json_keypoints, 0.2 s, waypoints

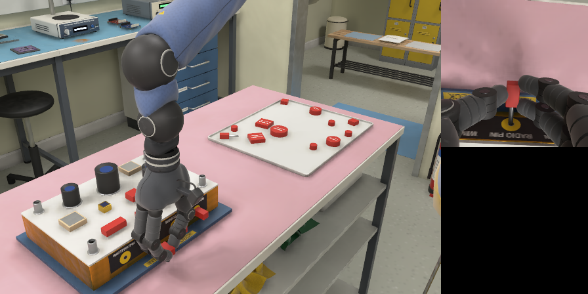R 596 144 56, 1 2 -100, 4 100 2, 10, tips 0 -19 176, 15 14 178, -15 13 177. Base. Camera 108 608 616, 54 -70 -46, -79 -61 0
{"arm": {"points": [595.0, 141.0, 176.0, 595.2, 128.9, 55.7, 596.3, 158.5, 56.4], "thumb": [0.0, -18.7, 176.2], "index": [15.2, 13.6, 177.7], "middle": [-15.2, 13.5, 177.3]}, "base": [0.0, 0.0, 0.000]}

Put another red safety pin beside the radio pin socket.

{"arm": {"points": [601.2, 141.2, 176.0, 601.5, 134.1, 55.8, 602.2, 154.1, 56.3], "thumb": [0.0, 4.7, 165.6], "index": [15.2, -3.8, 169.7], "middle": [-15.2, -2.9, 170.2]}, "base": [0.0, -0.1, 0.000]}
